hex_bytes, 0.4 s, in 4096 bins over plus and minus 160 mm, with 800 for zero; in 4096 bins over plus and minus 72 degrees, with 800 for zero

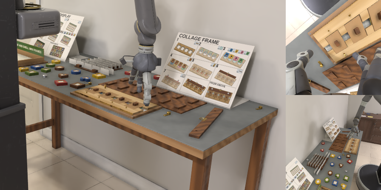R 29 467 1423, 0 100 1, -20 -1 98, 127, tips 0 -77 176, 30 125 157, 0 73 178, -30 125 157. Base. Camera 539, 2 32 95, 100 -6 0

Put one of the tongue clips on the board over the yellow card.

66B72E80D7ED7E7CDE59080086280980080080080073E806800800800800800800
